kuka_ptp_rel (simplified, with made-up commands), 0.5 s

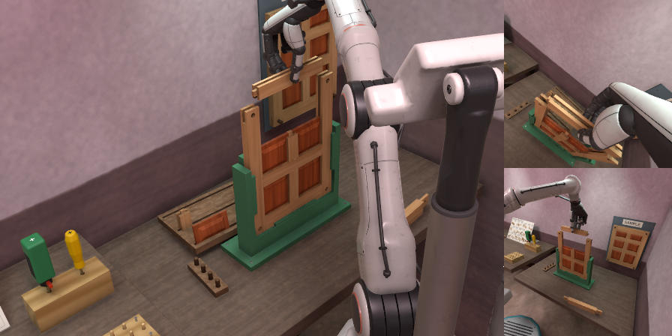R joints 50 26 49 -11 102 -71, 527 -428 495, -13 5 -99, 98 -15 -13, 17, tips 24 47 178, 30 87 177, 5 84 175, -14 57 94, -30 56 84. Torso joints 430. Base. Camera -205 745 1133, 49 -67 -55, -83 -56 -5

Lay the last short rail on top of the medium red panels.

PTP_REL {A1 0.03, A2 -2.66, A3 7.99, A4 3.55, A5 -7.34, A6 2.26}
GRIP(2.8)
